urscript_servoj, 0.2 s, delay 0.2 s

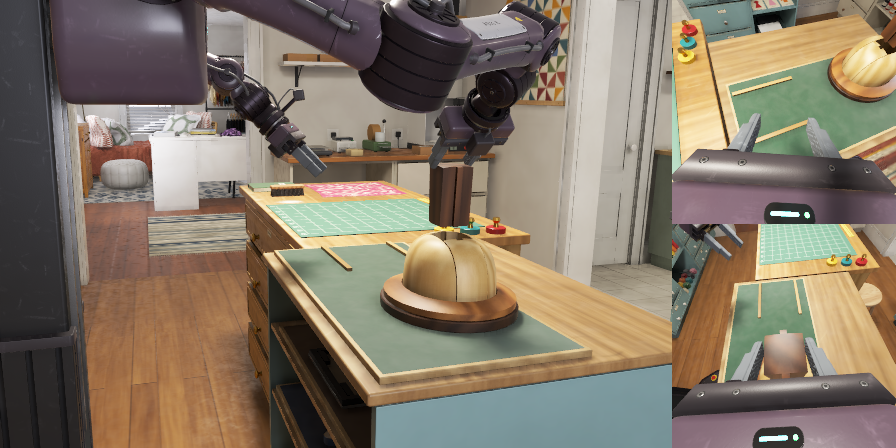R joints 59 29 -56 79 -67 9 -141, 554 42 274, 2 78 -63, 100 -2 1, 55. L joints 83 112 -112 121 -21 4 -112, 418 417 219, 65 -30 -69, -42 -91 0, 61. Torso joints 904. Base. Camera 51 -925 382, 29 94 -20, 96 -29 1
servoj([1.0224, 0.5083, -0.9713, 1.3869, -1.1637, 0.1594, -2.4586]) # right
rq_move(128) # right
servoj([1.4525, 1.9584, -1.9486, 2.1188, -0.3725, 0.0755, -1.9629]) # left
rq_move(113) # left
set_torso([0.904])
set_base([0.000, 0.000, 0.0000])

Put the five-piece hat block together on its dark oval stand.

servoj([1.0091, 0.5086, -0.9681, 1.3409, -1.1819, 0.1889, -2.5341]) # right
rq_move(151) # right
servoj([1.4527, 1.9610, -1.9463, 2.1204, -0.3751, 0.0763, -1.9627]) # left
set_base([0.000, 0.000, -0.0001])
